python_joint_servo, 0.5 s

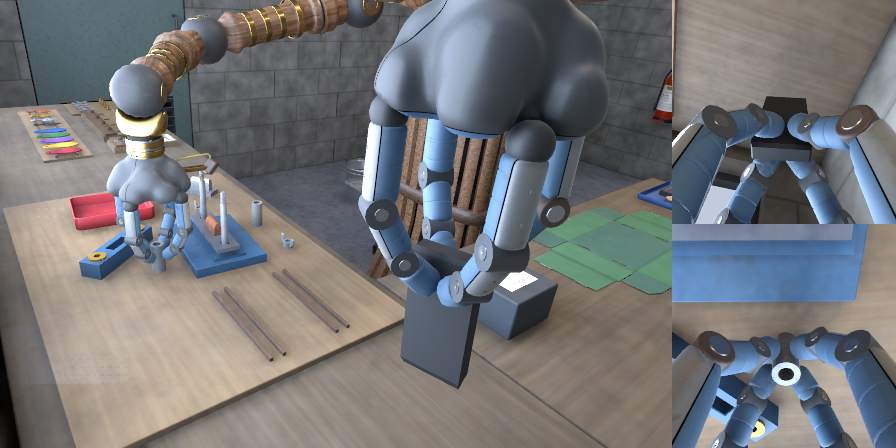R joints 9 78 -89 67 78 -86 18, 773 69 918, 0 0 -100, 76 65 0, 20, tips 0 -19 180, 21 0 180, -1 21 180, -19 0 179. L joints 7 99 85 54 -94 -100 -91, 744 682 1192, 0 -1 -100, -88 47 0, 17, tips 0 19 178, 17 3 177, -4 -18 178, -19 -4 177. Torso joints 358. Base. Camera 990 857 1362, -56 -70 -44, -80 60 7
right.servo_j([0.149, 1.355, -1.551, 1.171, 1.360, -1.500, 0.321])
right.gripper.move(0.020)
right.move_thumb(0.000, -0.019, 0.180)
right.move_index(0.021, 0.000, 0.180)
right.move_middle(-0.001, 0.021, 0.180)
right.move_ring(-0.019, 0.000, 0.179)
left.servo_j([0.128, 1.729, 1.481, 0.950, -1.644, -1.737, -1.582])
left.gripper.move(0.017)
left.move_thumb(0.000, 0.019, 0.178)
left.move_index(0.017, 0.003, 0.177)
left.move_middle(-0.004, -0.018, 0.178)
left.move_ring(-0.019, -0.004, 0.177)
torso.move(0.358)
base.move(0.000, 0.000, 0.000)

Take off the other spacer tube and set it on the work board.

right.servo_j([0.163, 1.395, -1.518, 1.215, 1.384, -1.554, 0.342])
right.gripper.move(0.042)
right.move_thumb(0.000, -0.032, 0.179)
right.move_index(0.034, 0.000, 0.179)
right.move_middle(0.000, 0.033, 0.179)
right.move_ring(-0.033, 0.000, 0.179)
left.servo_j([0.126, 1.732, 1.479, 0.954, -1.645, -1.739, -1.584])
left.gripper.move(0.002)
left.move_thumb(-0.003, 0.003, 0.168)
left.move_index(0.002, -0.011, 0.168)
left.move_middle(0.011, 0.002, 0.166)
left.move_ring(-0.002, 0.011, 0.166)
